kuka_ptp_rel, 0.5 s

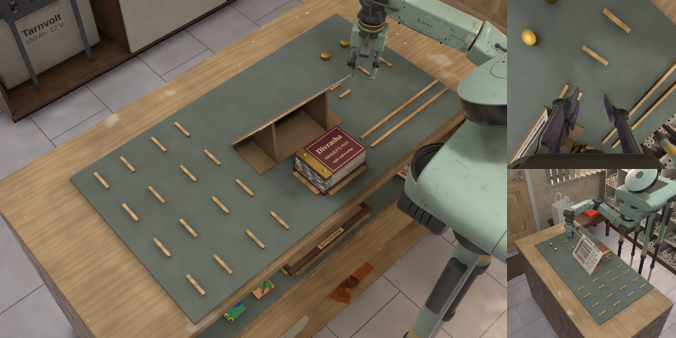R joints 91 103 -76 103 -73 101 -101, 603 -285 86, -1 1 -100, -89 -45 0, 42. Torso joints 599. Base. Camera 20 752 1198, 41 -44 -80, -73 -68 -1

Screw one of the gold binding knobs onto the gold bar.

PTP_REL {A1 -17.79, A2 -0.73, A3 -5.47, A4 -25.32, A5 -5.65, A6 0.34, A7 -19.06}
